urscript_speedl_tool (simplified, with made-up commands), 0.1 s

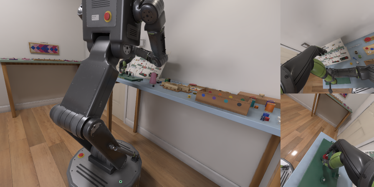R -153 154 1163, -10 99 -11, -72 0 70, 7, tips 16 31 124, 16 63 126, 7 44 67, -10 41 60, -21 41 55. L 48 -254 1045, 0 100 0, -49 0 -87, 96, tips 15 12 123, 21 -106 124, 4 -106 125, -13 -107 122, -28 -104 102. Base. Camera 1005, 3 28 96, 100 -9 0

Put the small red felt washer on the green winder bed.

right: speedl(in_tool([-0.004, -0.008, 0.015, 0.00, 0.00, 0.00]), a=5)
right: rq_move(255)
right: set_thumb([0.000, 0.000, 0.000])
right: set_index([0.000, 0.000, 0.000])
right: set_middle([0.000, 0.000, 0.000])
right: set_ring([0.000, 0.000, 0.000])
right: set_little([0.000, 0.000, 0.000])
left: speedl(in_tool([0.000, 0.000, 0.000, 0.00, 0.00, 0.00]), a=5)
left: rq_move(0)
left: set_thumb([0.000, 0.000, 0.000])
left: set_index([0.000, 0.000, 0.000])
left: set_middle([0.000, 0.000, 0.000])
left: set_ring([0.000, 0.000, 0.000])
left: set_little([0.000, 0.000, 0.000])
set_base([0.000, 0.000, 0.00])
